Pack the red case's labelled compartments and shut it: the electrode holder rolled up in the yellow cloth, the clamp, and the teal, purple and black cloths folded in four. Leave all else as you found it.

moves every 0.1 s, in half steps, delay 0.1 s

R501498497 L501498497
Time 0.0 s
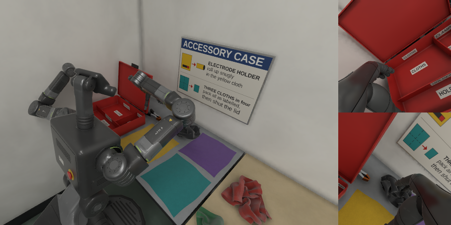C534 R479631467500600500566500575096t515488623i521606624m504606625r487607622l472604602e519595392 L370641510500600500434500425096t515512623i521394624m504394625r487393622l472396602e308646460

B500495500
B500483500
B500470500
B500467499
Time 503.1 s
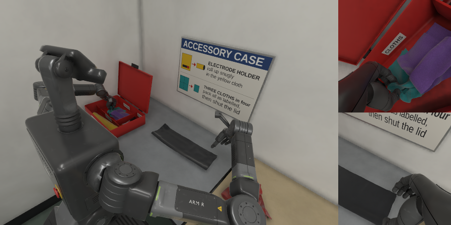C534 R565645403460591513558514581059t515510624i521584626m504584625r487584622l472587610e552617303 L390679522470595506441486420001t517456620i521441624m504438624r487441622l472439609e335608449

Lt500492497i499508498m500502499r500502500l500502500
hold
Li500509498m500503499
Li500509497l500501500
Lt501491497r500501500
Li499509497l500501500
Lm500503499
Lt500490496i500510497r500501500l500501500
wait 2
L498496501i499511496r500501500l501501500
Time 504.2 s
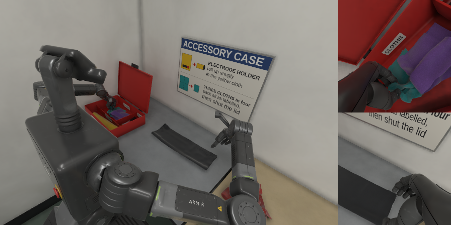C534 R565645403460591513558514581059t515510624i521584626m504584625r487584622l472587610e552617303 L390679522470595506441486420000t517456621i521441625m504440624r487444622l472442609e335608449

L496494505501500502500m501503499
L494492506
L494490506502500503500
L494490506
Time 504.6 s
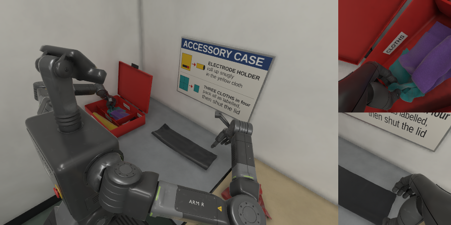C534 R565645403460591513558514581059t515510624i521584626m504584625r487584622l472587610e552617303 L389678524469595506442486420000t517456621i521441625m504440624r487445622l473443609e335608449

L494490506502502503500
L494492506
L494492506503500501500
L494490506503500501500
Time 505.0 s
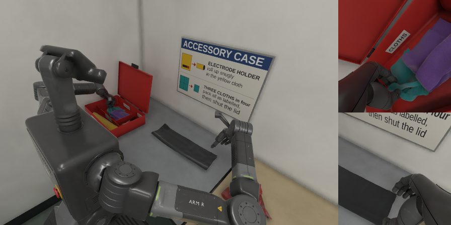C534 R565645403460591513558514581059t515510624i521584626m504584625r487584622l472587610e552617303 L388677525467594507441486420000t517456622i521441625m505440624r487445622l473443609e335608449

L491490505502500503500
L493490504502500503500
L494492506
L494492506501500502500
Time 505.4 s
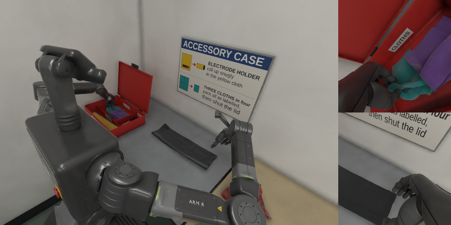C534 R565645403460591513558514581059t515510624i521584626m504584625r487584622l472587610e552617303 L386675527466594509441486420000t517456622i521441625m505440624r487445622l473443609e335608449

L494492506502500503500
L494492506
L494490506501502502500
L493490504501502502500
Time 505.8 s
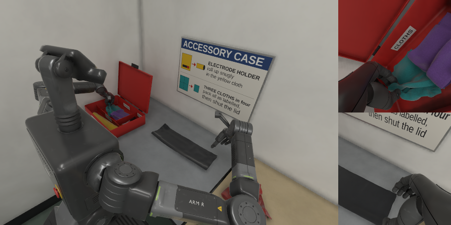C534 R565645403460591513558514581059t515510624i521584626m504584625r487584622l472587610e552617303 L385674529464593510441486420000t517456622i521441625m505440624r487445622l473443609e335608449

L493490504502500503500
L494492506
L496490505503500501500
L496488505503500501500
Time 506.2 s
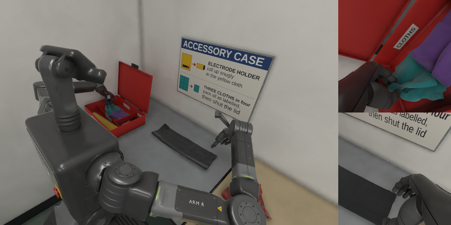C534 R565645403460591513558514581059t515510624i521584626m504584625r487584622l472587610e552617303 L383673530463592511441486420000t517456622i521441625m505440624r487445622l473443609e335608449

L495486503504500502500
L498488504
L498488504503500501500
L498486504503500501500
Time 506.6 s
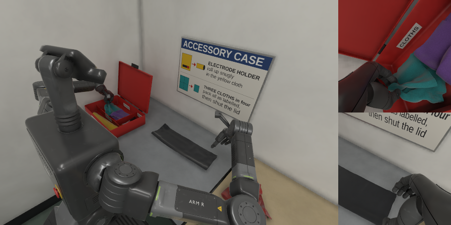C534 R565645403460591513558514581059t515510624i521584626m504584625r487584622l472587610e552617303 L383670531462592513442487420000t517456622i521441625m505440624r487445622l473443609e335607449

L498486501503502501500
L498486501503502501500
L498486501503500501500
L499486503503500501500
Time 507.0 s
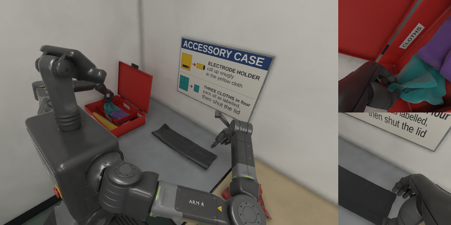C534 R565645403460591513558514581059t515510624i521584626m504584625r487584622l472587610e552617303 L382668532462591515441488420000t517456622i521441625m505440624r487445622l473443609e335607449

L499486503503500501500
L498486501503500501500
L498486501503500501500
L498486501503500501500
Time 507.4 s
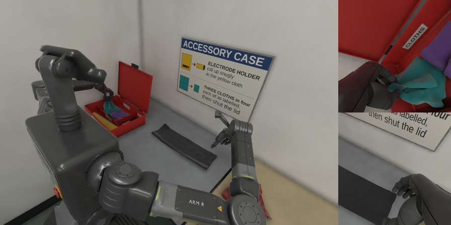C534 R565645403460591513558514581059t515510624i521584626m504584625r487584622l472587610e552617303 L382666533461591516441489420000t517456622i521441625m505440624r487445622l473443609e335606448

L498486501
L500486500503500501500
L501486502
L499486503503500501500
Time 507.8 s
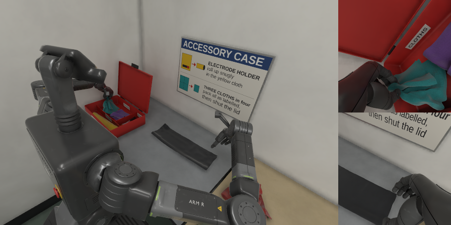C534 R565645403460591513558514581059t515510624i521584626m504584625r487584622l472587610e552617303 L382663534461590518441490420000t517456622i521441625m505440624r487445622l473443609e334606448

L499486503
L498484501504500500500
L500484500
L500486500
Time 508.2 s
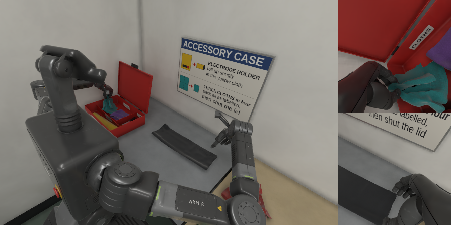C534 R565645403460591513558514581059t515510624i521584626m504584625r487584622l472587610e552617303 L381661534461590520441492420000t517456622i521441625m505440624r487445622l473443609e334606448

L501486502503500501500
L501486502
L502486499
L501486497502500499500
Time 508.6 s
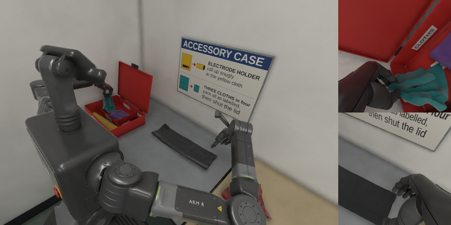C534 R565645403460591513558514581059t515510624i521584626m504584625r487584622l472587610e552617303 L381659535461590521441493419000t517456622i521441625m505440624r487445622l473443609e334605448

L499486498
L500484500503500501500
L500484500503500501500
L502486499
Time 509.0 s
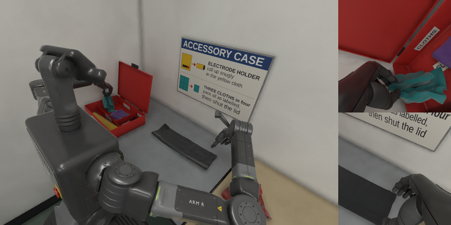C534 R565645403460591513558514581059t515510624i521584626m504584625r487584622l472587610e552617303 L381656535461589522441494419000t517456622i521441625m505440624r487445622l473443609e334605448

L501486497502500499500
L501486497
L500484500502500499500
L502486499503500501500
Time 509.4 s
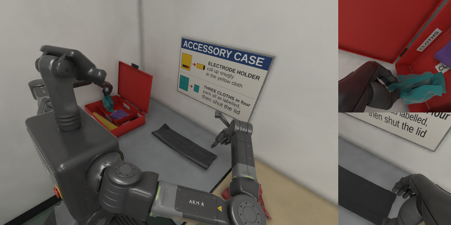C534 R565645403460591513558514581059t515510624i521584626m504584625r487584622l472587610e552617303 L382653535461589523441495419000t517456622i521441625m505440624r487445622l473443609e333605447

L502486499
L501484497502500499500
L499484498502500499500
L501484497
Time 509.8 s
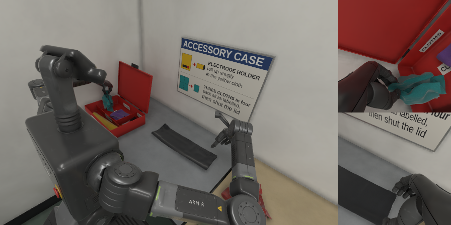C534 R565645403460591513558514581059t515510624i521584626m504584625r487584622l472587610e552617303 L382651536462589524441497419000t517456622i521441625m505440624r487445622l473443609e333604447

L502486499503500501500
L502486499
L502486499502500499500
L501484497502500499500
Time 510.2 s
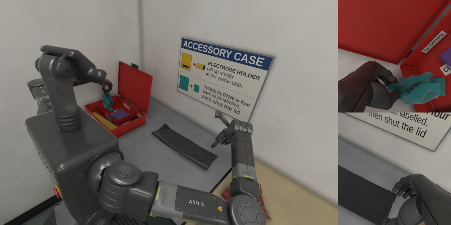C534 R565645403460591513558514581059t515510624i521584626m504584625r487584622l472587610e552617303 L382649536462589525441497419000t517456622i521441625m505440624r487445622l473443609e333604447

L499486498
L499486498503500501500
L502486499
L502484499502500499500
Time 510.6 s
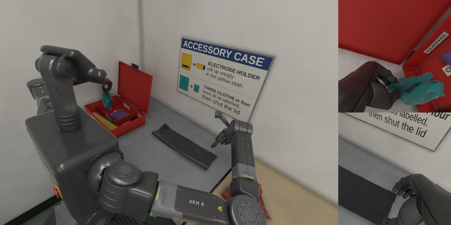C534 R565645403460591513558514581059t515510624i521584626m504584625r487584622l472587610e552617303 L382646536462589526441499419000t517456622i521441625m505440624r487445622l473443609e333604447

L502484499502500499500
L501486497503500501500
L501490497
hold
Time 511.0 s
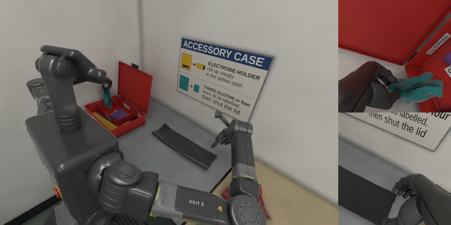C534 R565645403460591513558514581059t515510624i521584626m504584625r487584622l472587610e552617303 L382644536462588528441500419000t517456622i521441625m505440624r487445622l473443609e332603447

hold
hold
hold
hold
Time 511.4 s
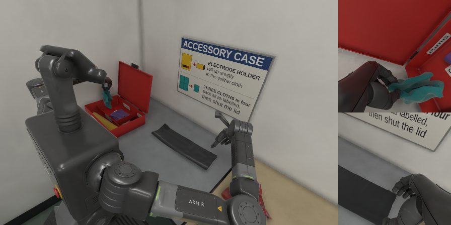C534 R565645403460591513558514581059t515510624i521584626m504584625r487584622l472587610e552617303 L382644536462588528441500419000t517456622i521441625m505440624r487445622l473443609e332603447

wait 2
L501496497
L506484494501502497500
L510470489499504494500
L513454483498504492500
L517442478499506491500
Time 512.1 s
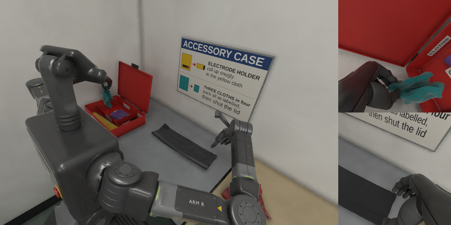C534 R565645403460591513558514581059t515510624i521584626m504584625r487584622l472587610e552617303 L383640535465589528440501420000t517456622i521441625m505440624r487445622l473443609e332603446

L519432474498506489500
L521430473497506488500
L523430472497508488500
L526434470497508488500
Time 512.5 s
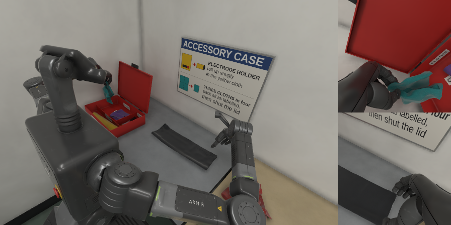C534 R565645403460591513558514581059t515510624i521584626m504584625r487584622l472587610e552617303 L388627530473592528436505423000t517456622i521441625m505440624r487445622l473443609e331601445

L532440464494512487500
L536450459494518487500
L541458456493522488500
L546462452492524486500
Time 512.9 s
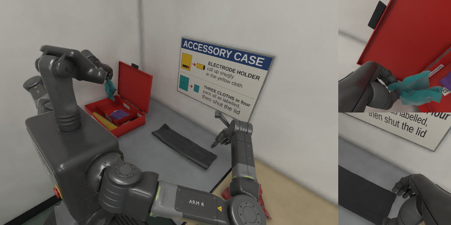C534 R565645403460591513558514581059t515510624i521584626m504584625r487584622l472587610e552617303 L395616523484595527429508430000t517456622i521441625m505440624r487445622l473443609e331601446

L549466449492524486500
L549468449492524486500
L549468449492524486500m500503499
L549468449492526486500
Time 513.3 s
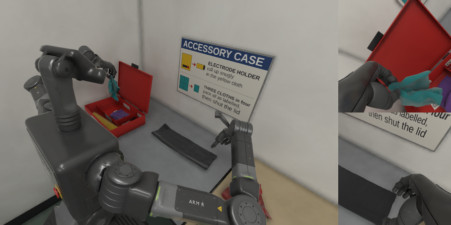C534 R565645403460591513558514581059t515510624i521584626m504584625r487584622l472587610e552617303 L404610514496597524420511441000t517456622i521441625m505440624r487445622l473443609e332601446

L547468451493526488500
L549468449492524486500
L552468450492524486500
L550468451493524485500
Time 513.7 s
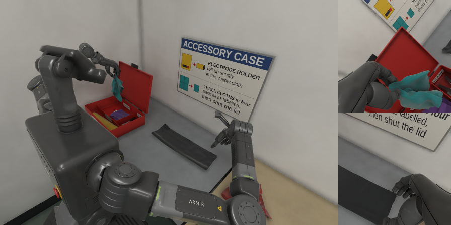C534 R565645403460591513558514581059t515510624i521584626m504584625r487584622l472587610e552617303 L416603502511598517411517457000t517456622i521441625m504441624r487445622l473443609e336602449

R496494500504500502500 L550470451492526486500
R488490503507500508500l500499500 L550470451492526486500e519502516
R480488505509500511500 L551470453493524488500e526500519
R475486506512500512500t500501500i500499500m500499500r500499500 L552472455496522489500
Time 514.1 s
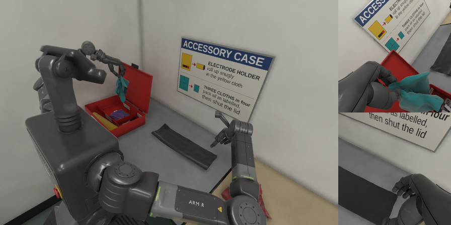C534 R564644404458589515557513581059t515510624i521584626m504584625r487584622l472586610e552618302 L426598493521597509407523471000t517456622i521441625m504441624r487445622l473443609e339602452

R471482506514500515500 L556474454497522490500
R469480507515502517500t500502500i500498500m500498500r500498500l500499500 L558474456498522489500
R468480510516502516500t501505500 L559476458498522489500
R468480510516500516500t500502500 L560476459499520491500
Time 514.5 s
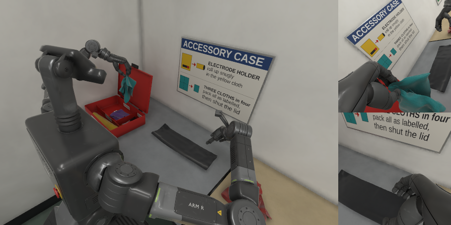C534 R557640406448582525556511582056t515511624i521582626m504582625r487583622l472585610e551620300 L440592482530595502406530488000t517456622i521441625m504441624r487445622l473443609e349603458

R467480508515500517500t500504500i500498500m500499500l500499500 L561476458499520491500
R467480508515500517500t500499500i499500500r500499500 L561476458499520491500
R467480508515500517500t500499500i500499500l500499500 L560476457499522491500e553498522
R466480509516500516500t500499500r500498500 L559476458498522492500e554496519
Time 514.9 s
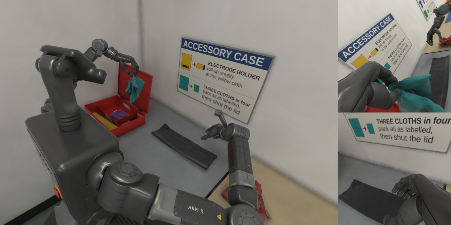C534 R550636409439572533555509583052t515514624i521581626m504581625r487582622l472584610e550622298 L453587474536593497407536501000t517456622i521441625m504441624r487445622l473443609e360604464

R466480509516502516500i500499500m500499500l500499500 L560476459497522490500e555496518
R467482508515502517500t500501500i500498500m500498500 L560476459498520489500
R466482509515500517500t500504500i500498500m500499500l500499500 L560478457499520491500
R468478510516500516500t500502500i500498500m500498500r500499500 L560476457499520491500
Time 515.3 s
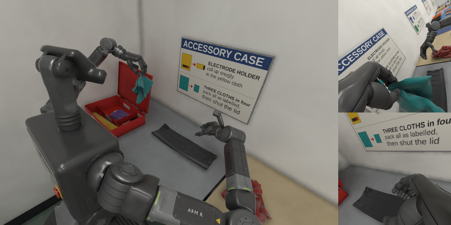C534 R543632411432560541555506583051t515514624i521580626m504580625r487580622l472583610e549624296 L465583465541591489410542515000t517456622i521441625m504441624r487445622l473443609e372603467

R466482509515500517500t500504500i500497500l500499499 L559476458499522491500
R466482509515500517500t500501500i500499500m500498500r500498500 L560476459499522491500
R464480510515500517500l500499500 L560476459499520491500
R466480509516500516500i500499500l500498500 L557478459499520491500
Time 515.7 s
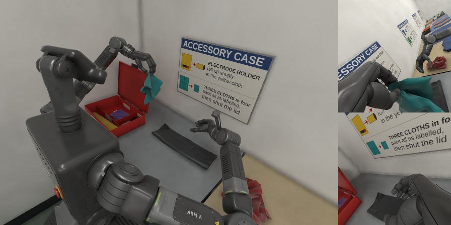C534 R536628414425547547555503584046t515517624i521578626m504578625r487579622l472581609e548627295 L479578457544588482416547528000t517456622i521442625m504441624r487445622l473443609e387602469

R467482508515500514500i500499500m500499500 L553478461498520489500
R470484509513502513500r500499499 L551480465499518491500
R474486507510502513500 L541482471499514494500
R481490504508500509500 L529486478500510496500
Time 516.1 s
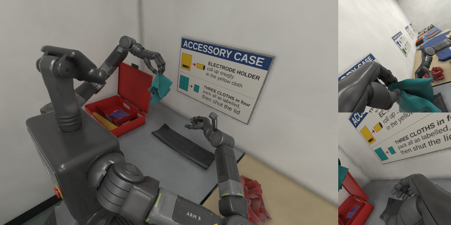C534 R530625416422536551555501584045t515517624i521577626m504577625r487578622l472579609e547629295 L489574450546586476423552538000t517456622i521442625m504441624r487445622l473443609e397601468

R489494502 L514492489e515492498
hold
L496498500499500498500
hold
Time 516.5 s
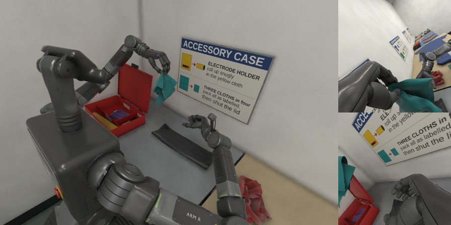C534 R528623416420531552555500584045t515517624i521577626m504577625r487577621l472579609e547631295 L494573447546585474426553541000t517456622i521442625m504441624r487445622l473443609e401600468

hold
hold
hold
L496498500
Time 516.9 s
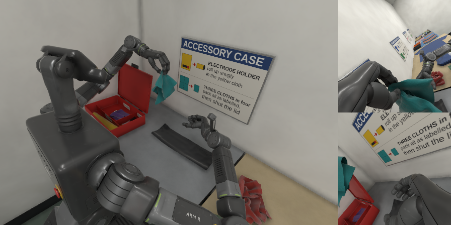C534 R528623416420531552555500584045t515517624i521577626m504577625r487577621l472579609e547631295 L493573447547584473426554541000t517456622i521442625m504441624r487445622l473443609e401600468

hold
hold
hold
hold
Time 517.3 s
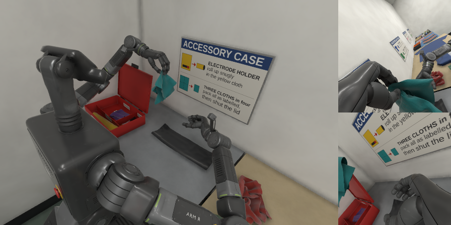C534 R528623416420531552555500584045t515517624i521577626m504577625r487577621l472579609e547631295 L493573447547584473426554541000t517456622i521442625m504441624r487445622l473443609e401600468

hold
hold
L496498498
hold
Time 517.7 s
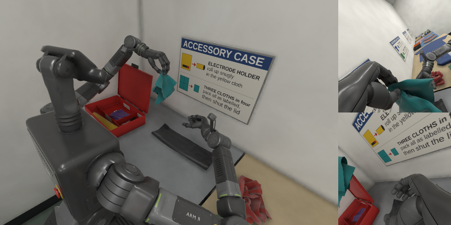C534 R528623416420531552555500584045t515517624i521577626m504577625r487577621l472579609e547631295 L493573447547584473426554541000t517456622i521442625m504441624r487445622l473443609e401600468

hold
hold
hold
hold
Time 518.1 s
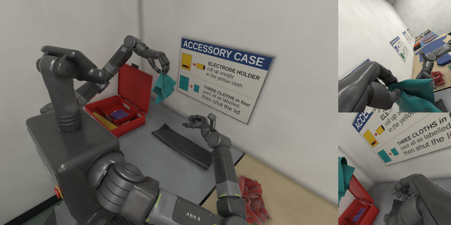C534 R528623416420531552555500584045t515517624i521577626m504577625r487577621l472579609e547631295 L493573447547584473426554541000t517456622i521442625m504441624r487445622l473443609e401601468

R488494500500502504500t500501500i500499500e502492496
R479490503499504510500t500501500r500499500l500499500
R471488506499508517500t500505500i500497500m500498500 L497498499
R463486508496510521500t500502500i500499500r500498500l500498500
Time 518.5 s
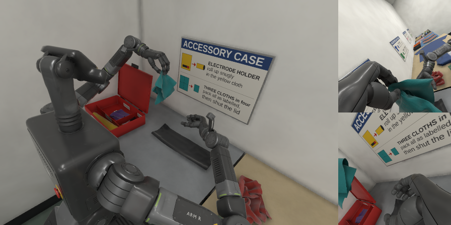C534 R524622417420525554557504582043t515518624i521576626m504577625r487577621l472579609e548629295 L493573447547584473426554541000t517456622i521442625m504441624r487445622l473443609e401601468

R457486510494510525500t500504500i500497500l500499500
R454484509495510526500t500499500i500499500m500498500r500498500l500498500
R452484510496512528500t500499500l500499500
R452482510496512528500t499500500m500498500r500498500l500498500
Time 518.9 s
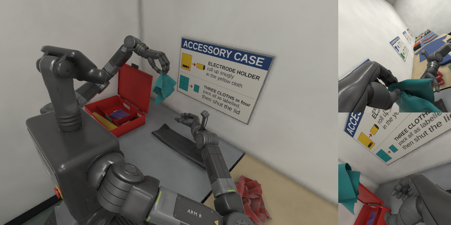C534 R516619420421513560561518577039t515520624i521574626m504574625r487575621l472577609e548628296 L493573447547584473426554541000t517456622i521442625m504441624r487445622l473443609e401601468

R450482509494512529500t500501500
R452484510494512529500t500502500i500499500m500499500r500498500
R452482510496512528500t501504500i500497500m500499500l500499500
R452482510496512528500t500502500i500498500m500498500l500498500
